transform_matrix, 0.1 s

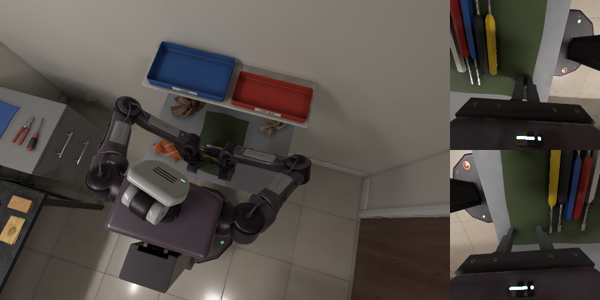R 303 -101 776, 0 0 -100, 100 -2 0, 46. L 297 57 774, 0 0 -100, -100 2 0, 7. Base. Camera 66 -163 2041, 27 8 -96, 27 -96 0
right matrix: 0.016 1.000 0.000 0.303 1.000 -0.016 -0.001 -0.101 -0.001 0.000 -1.000 0.776; gripper: 0.046
left matrix: -0.016 -1.000 -0.003 0.297 -1.000 0.016 -0.004 0.057 0.004 0.003 -1.000 0.774; gripper: 0.007
base: 0.000 0.000 0.000

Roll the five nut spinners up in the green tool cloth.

right matrix: 0.016 1.000 0.001 0.303 1.000 -0.016 -0.001 -0.101 -0.001 0.001 -1.000 0.773
left matrix: -0.016 -1.000 -0.003 0.297 -1.000 0.016 -0.004 0.058 0.004 0.003 -1.000 0.773; gripper: 0.006
